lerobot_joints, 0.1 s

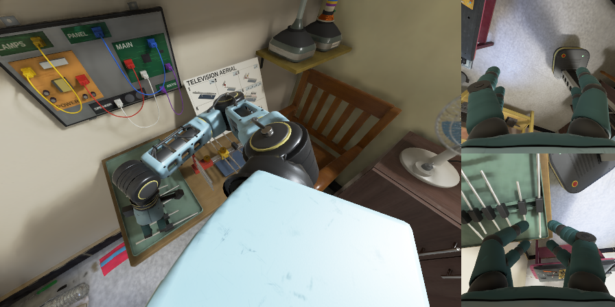R joints 58 51 -79 133 61 -83 -62, 351 -104 901, 12 15 -98, -77 64 0, 27, tips 18 -21 131, 19 22 131, -19 22 131, -19 -21 131. L joints -67 77 94 122 100 -115 111, 304 441 1112, 0 0 -100, 0 -100 0, 112, tips 19 66 131, 19 -66 131, -19 -66 131, -19 66 131. Torso joints 723. Base. Head -66 52. Camera 83 -67 1416, 25 -56 -79, -91 -41 0
{"right_j1.pos": 58.4, "right_j2.pos": 51.3, "right_j3.pos": -78.8, "right_j4.pos": 132.7, "right_j5.pos": 60.9, "right_j6.pos": -82.6, "right_j7.pos": -61.5, "right_grip.pos": 24, "right_thumb_x.pos": 18.3, "right_thumb_y.pos": -21.4, "right_thumb_z.pos": 131.0, "right_index_x.pos": 18.6, "right_index_y.pos": 21.8, "right_index_z.pos": 130.9, "right_middle_x.pos": -18.6, "right_middle_y.pos": 21.6, "right_middle_z.pos": 131.0, "right_ring_x.pos": -18.6, "right_ring_y.pos": -21.5, "right_ring_z.pos": 130.9, "left_j1.pos": -67.1, "left_j2.pos": 76.8, "left_j3.pos": 94.2, "left_j4.pos": 121.7, "left_j5.pos": 100.1, "left_j6.pos": -115.1, "left_j7.pos": 110.5, "left_grip.pos": 100, "left_thumb_x.pos": 18.6, "left_thumb_y.pos": 66.0, "left_thumb_z.pos": 131.1, "left_index_x.pos": 18.6, "left_index_y.pos": -66.1, "left_index_z.pos": 131.0, "left_middle_x.pos": -18.6, "left_middle_y.pos": -66.1, "left_middle_z.pos": 131.0, "left_ring_x.pos": -18.6, "left_ring_y.pos": 66.1, "left_ring_z.pos": 131.1, "t1.pos": 722.6, "forward.pos": 0.0, "left.pos": 0.0, "turn_left.pos": 0.0, "pan.pos": -66.1, "tilt.pos": 52.0}

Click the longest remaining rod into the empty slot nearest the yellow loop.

{"right_j1.pos": 55.4, "right_j2.pos": 50.1, "right_j3.pos": -81.9, "right_j4.pos": 129.9, "right_j5.pos": 55.6, "right_j6.pos": -79.0, "right_j7.pos": -62.9, "right_grip.pos": 24, "right_thumb_x.pos": 18.4, "right_thumb_y.pos": -21.9, "right_thumb_z.pos": 130.8, "right_index_x.pos": 18.6, "right_index_y.pos": 21.5, "right_index_z.pos": 130.9, "right_middle_x.pos": -18.6, "right_middle_y.pos": 21.8, "right_middle_z.pos": 131.0, "right_ring_x.pos": -18.6, "right_ring_y.pos": -20.9, "right_ring_z.pos": 130.9, "left_j1.pos": -67.1, "left_j2.pos": 76.8, "left_j3.pos": 94.1, "left_j4.pos": 121.7, "left_j5.pos": 100.1, "left_j6.pos": -115.1, "left_j7.pos": 110.5, "left_grip.pos": 100, "left_thumb_x.pos": 18.6, "left_thumb_y.pos": 66.0, "left_thumb_z.pos": 131.1, "left_index_x.pos": 18.6, "left_index_y.pos": -66.1, "left_index_z.pos": 131.0, "left_middle_x.pos": -18.6, "left_middle_y.pos": -66.1, "left_middle_z.pos": 131.0, "left_ring_x.pos": -18.6, "left_ring_y.pos": 66.1, "left_ring_z.pos": 131.1, "t1.pos": 722.7, "forward.pos": 0.1, "left.pos": 0.1, "turn_left.pos": 0.0, "pan.pos": -66.0, "tilt.pos": 52.0}
